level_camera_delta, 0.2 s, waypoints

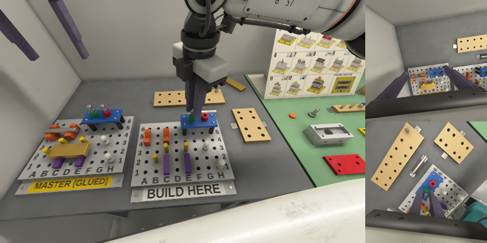R 32 285 270, 0 100 0, 56 0 -83, 22. L -332 165 365, 0 100 0, 100 0 7, 121. Base. Head -12 51. Camera 1254, 0 78 63, 100 0 0

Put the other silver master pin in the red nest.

R503474506500502500504 L500500500
